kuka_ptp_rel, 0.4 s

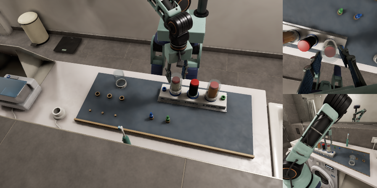R joints 53 43 83 109 -45 71 -161, 463 45 175, 0 0 -100, 44 -90 0, 55. Torso joints 419. Base. Camera 1085 81 914, -55 -19 -81, -20 97 -9

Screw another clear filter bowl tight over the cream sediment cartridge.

PTP_REL {A1 -0.01, A2 0.39, A3 -0.82, A4 1.19, A5 -0.80, A6 -1.32, A7 0.47}
GRIP(49.7)
